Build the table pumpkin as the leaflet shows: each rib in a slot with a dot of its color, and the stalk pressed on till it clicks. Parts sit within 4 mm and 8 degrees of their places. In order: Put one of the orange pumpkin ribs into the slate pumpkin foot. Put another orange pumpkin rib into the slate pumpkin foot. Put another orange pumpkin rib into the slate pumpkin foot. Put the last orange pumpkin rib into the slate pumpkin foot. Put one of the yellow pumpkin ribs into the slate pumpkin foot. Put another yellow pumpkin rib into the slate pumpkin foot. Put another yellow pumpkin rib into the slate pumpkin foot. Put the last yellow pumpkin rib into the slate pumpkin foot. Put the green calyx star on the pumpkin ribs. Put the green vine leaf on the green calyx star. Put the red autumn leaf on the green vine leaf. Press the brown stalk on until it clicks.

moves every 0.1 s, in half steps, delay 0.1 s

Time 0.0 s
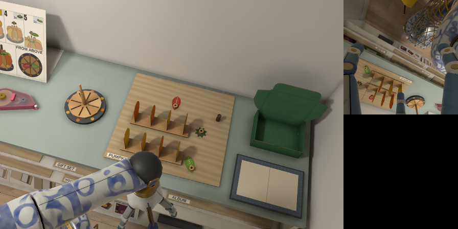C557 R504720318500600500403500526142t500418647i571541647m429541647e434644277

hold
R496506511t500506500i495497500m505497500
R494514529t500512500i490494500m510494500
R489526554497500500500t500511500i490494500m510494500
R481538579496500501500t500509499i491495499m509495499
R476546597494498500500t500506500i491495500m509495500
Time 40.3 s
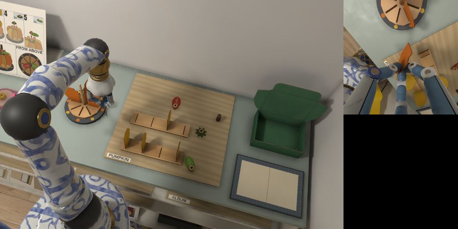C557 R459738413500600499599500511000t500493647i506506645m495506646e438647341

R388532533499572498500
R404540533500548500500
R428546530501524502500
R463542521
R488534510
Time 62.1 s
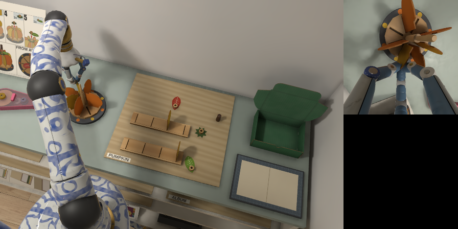C557 R431757450511598482413500451000t500492646i506504645m495504646e435679382

R500510500
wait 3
Rt500509496i490494494m510492494
Rt500499500i499500500m501500500
R498500501i501500500m499500500
Rt500499499i501501499m499501499
Rt500499499i502501499m498501499
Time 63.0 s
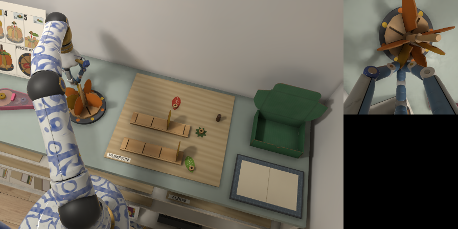C557 R430758450511598482413500451003t500489647i507505646m493505647e435679383

Rt500498500i502501500
Rt500494500i505502500m494503500
Rt500495500i505502501
Rt500497500
hold
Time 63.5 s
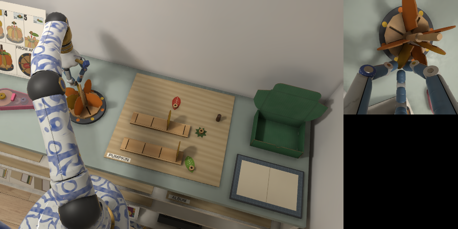C557 R430758450511598482413500451014t500484646i512507646m488508646e435679383

Ri502501500m498500500
R497496503i501501500
R495492507t500497500i503502500m497501500
R494484508m497502500
R495476507t500497500i503501500
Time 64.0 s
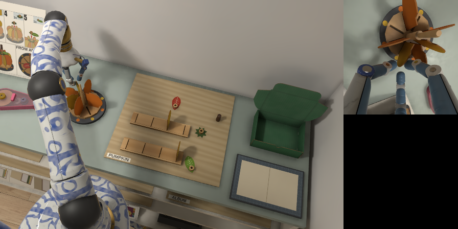C557 R429756451511598482413500451020t500482646i515509646m485509646e435680384

R498456504t500496500i504502500m496502500
R504442502t500497500
R523446493
R548460485498502501500
R580478473498510501500
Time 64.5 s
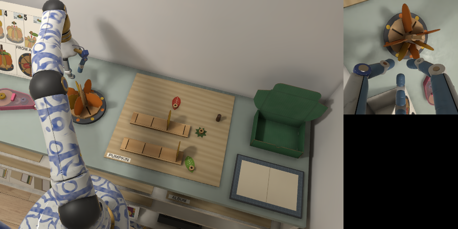C557 R434744451510598481412500452028t500478646i519511646m481511646e438676382

R606490467499518498500e532452470
R618500462500526497500
R621506462499532496500
R623508462497536497500
R623510462497538497500
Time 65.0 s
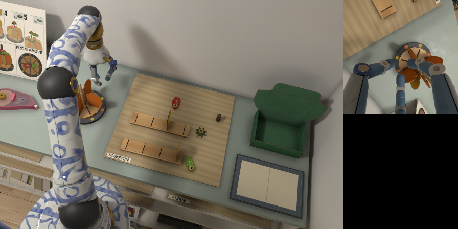C557 R465744441506598479403501476028t500478646i519511646m481511646e449665375

R622512461497538497500e541490496
R623510462497538497500e541496499
R623510462497536497500e545502503
R623512462499536498500e549506505
R619512463499532498500
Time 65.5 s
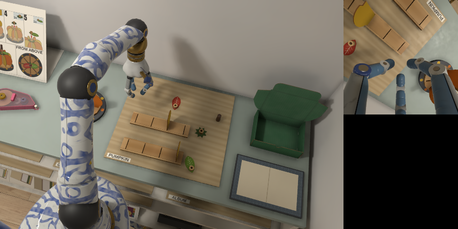C557 R498747430500597476401502510028t500478646i519511646m481511646e462664375

R615510465499524498500
R600508469499514498500
R578508475500508497500
R554506483500504497500
R535502488
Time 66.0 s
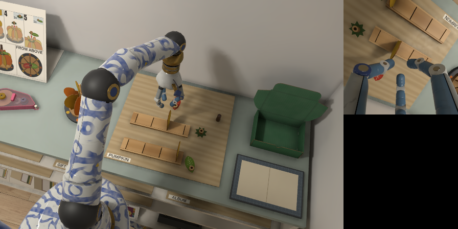C557 R522749423497597476403503524028t500478646i519511646m481511646e474667376

R519500494
hold
hold
R498500501
R500502500
R497514500
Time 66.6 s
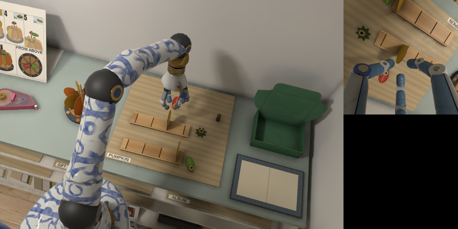C557 R524750422498597476403504524028t500478646i519511646m481511646e475668377

R494526500499500498500t500502500i498499500m502499500
R496532498t500505500i497498500m504498500
R499534498i497498500
R502532499500502500500t500505500i496498500m504498500e496512511
R502528499t500505500i496498500m504498500
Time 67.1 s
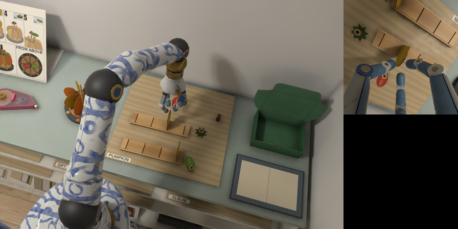C557 R524757421498597475403504524021t500482646i516509646m484509646e475670379

R500514500i496498500m504498500
R502504499t500505500i496498500m504498500
Rt500505500i496498500m504498500
R500500500t500505500i496498500m504498500
Rt500505500i496498500m504498500
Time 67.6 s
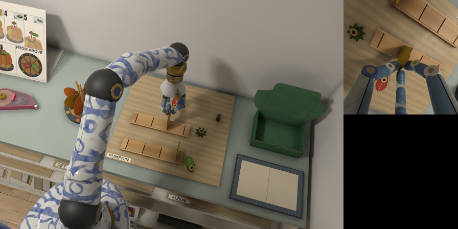C557 R524760421498597475403504524008t500490647i511507646m489506647e475671379

R500498500t500499500i496497500m504497500
R500490500t500506497i493495496m507495496
R500480500t500512493i486491490m514491490
R498464501t500519489i482489486m519488485
R494450502i485489488m517489487
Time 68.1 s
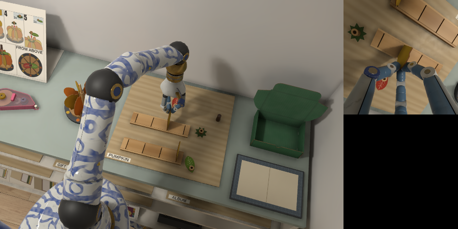C557 R524757421498597475403504524000t500491646i506505645m494504646e474669378

R472446508500502500500i485489488m517488487
R445454519500508500500
R411466532498522501500i485488489
R388476541500538503500e453496504
R376484543500548503500e449500505
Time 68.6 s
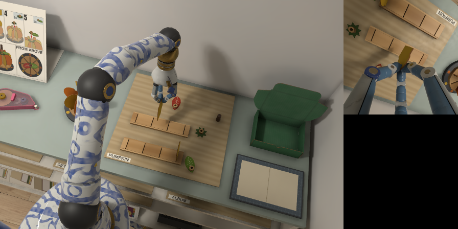C557 R509745427495597476407504535000t500492646i505505645m494504645e466666376

R370490546500554503500e450500503
R370494546501558504500t500518489m516487487e453500501
R370496546503558503500e452498496
R373500543503552503500e452500496
R378506539503544503500t500517490i486487489e452504499
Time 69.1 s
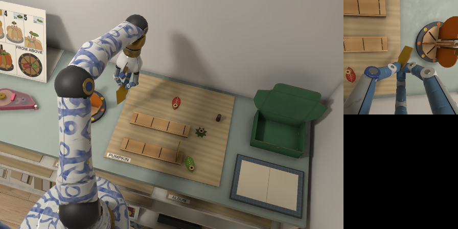C557 R474743439483597484435502576000t500492646i505504645m494504645e453666376

R394518530500530503500
R419526520501514502500
R451532511i487487489m515486488
R481530503501502502500
R497520500
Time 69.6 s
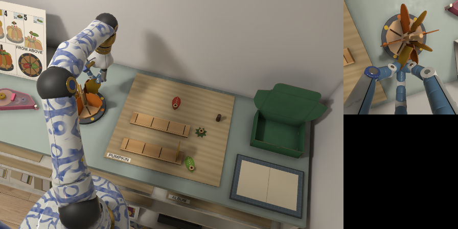C557 R453749445480597488450500587000t500492646i506504645m494504645e445668377

hold
hold
hold
hold
R502502499499498498500
R502506499496498498500t500518489i488487489m514485487
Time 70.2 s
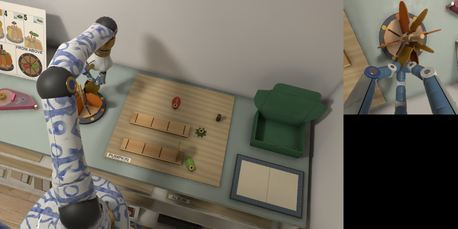C557 R453751445480597488450500587000t500492646i506504645m494504645e445668377

R502506496496498498500
R502506496496498498500
R500508497
R500510500i489487490m514485488
R502510499
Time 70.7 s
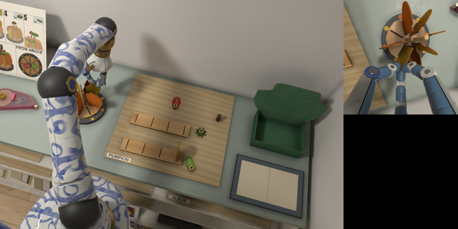C557 R453753445481597485449503586000t500492646i506504645m494504645e445670378

R502510499
R500510500
R498510501
R500510500
R500510500i490486491m513485488
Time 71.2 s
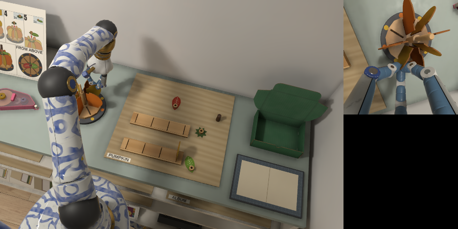C557 R453756445481597485449503586000t500492646i506504645m494504645e445671379

R500508500
R500508500
hold
hold
hold
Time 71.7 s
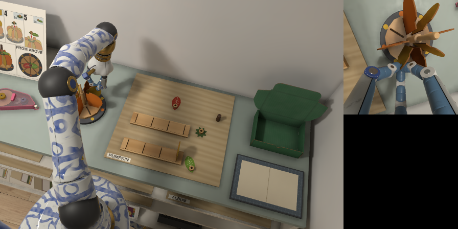C557 R453758445481597485449503586000t500492646i506504645m494504645e445671380

Rt500510495i495493496m507492495
R503500500t500501500i499500500m501500500
Rt500499500i501500500m499500500
Rt500499500i501501500m499501500
Rt500498499i502500499m498500499
Rt500498499i503501499m498501499
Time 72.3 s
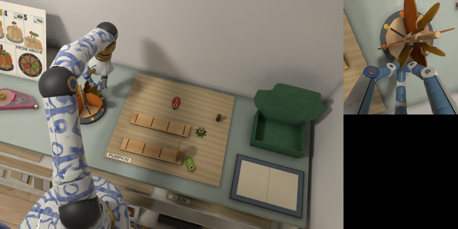C557 R454758445481597485449503586004t500489647i507505645m492505646e445671380

Rt500495499i506502500m495502500
Ri506503501m495503501
Rt500497500m496502501
Ri502501501m498501501
Rm498501501
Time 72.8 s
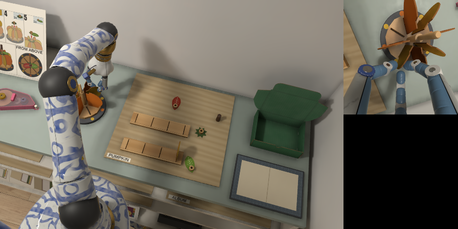C557 R454758445481597485449503586015t500484646i513508646m487508646e445671380

R503496503
R505492509t500497500i503502500m497502500
R508486509
R508476506i503502501m497501500
R507456502t500496500i504502500m496502500
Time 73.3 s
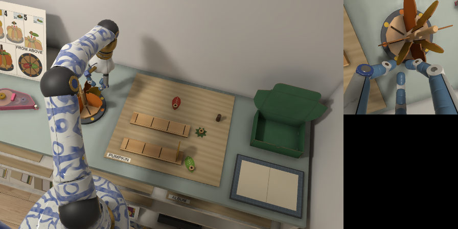C557 R455755446481597485449503586022t500481646i516510646m484510646e446671380

R507440499i503501500
R519446486i502501500e504480483
R538460470500496500500
R563478451500490500500
R586490437500482500500
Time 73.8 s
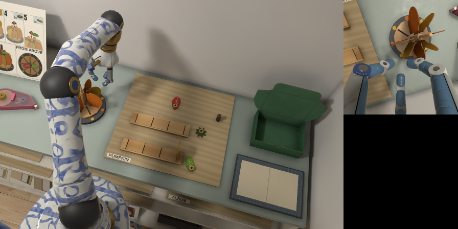C557 R463743440481597485446503584028t500478646i519511646m481511646e449665375

R596498428500472500500
R598504426499464498500
R599510425499460498500e526478478
R600512427499460498500e526482481
R600510427500460497500e530484480
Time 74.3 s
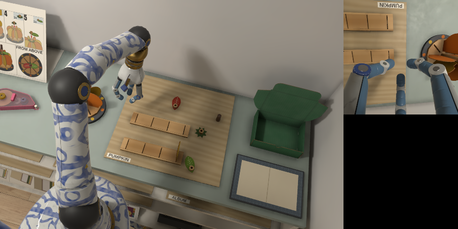C557 R489744421487597480423503564028t500478646i519511646m481511646e458657367

R601512424500458497500
R599512425499458498500
R600510427499460498500
R599510428500466497500
R593510430500474497500
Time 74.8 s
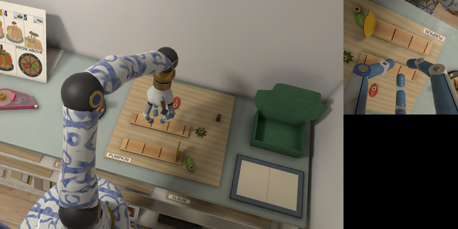C557 R516747400495597476406503533028t500478646i519511646m481511646e468653361

R578508441499482498500
R565508452499490498500e520502499
R547506465
R529502478
R515500490
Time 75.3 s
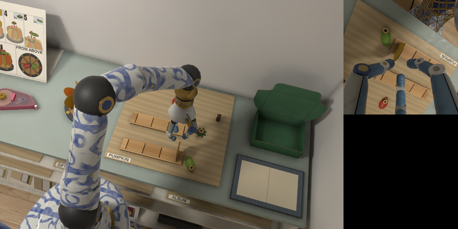C557 R532749388498597476403504524028t500478646i519511646m481511646e473654360

hold
hold
hold
R498510501
R497520500
R497526500
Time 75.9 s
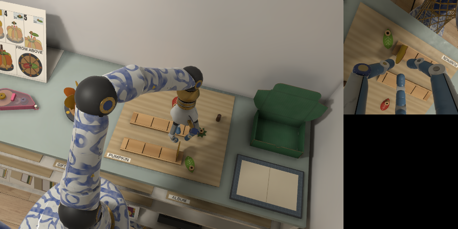C557 R532751388498597475403504524028t500478646i519511646m481511646e474654361

R498526501499500498500t500502500i498499500m502499500
R500526500t500504500i496498500m504498500
R500526500
R502524499t500504500i496498500m504498500
R503520500t500504500i496498500m504497500
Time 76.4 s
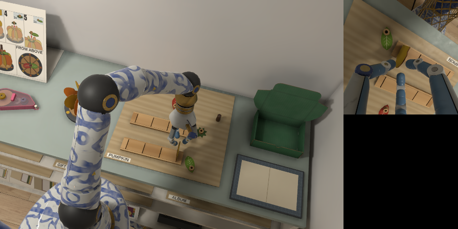C557 R532758388499597475403505524021t500482646i516509646m484509647e475656364

Rt500504500i496498500m504497500
R500502500t500504500i496498500m504497500
Rt500504500i496497500m504498500
Rt500504500i496497500m505498500
Rt500504500i496497500m505498500
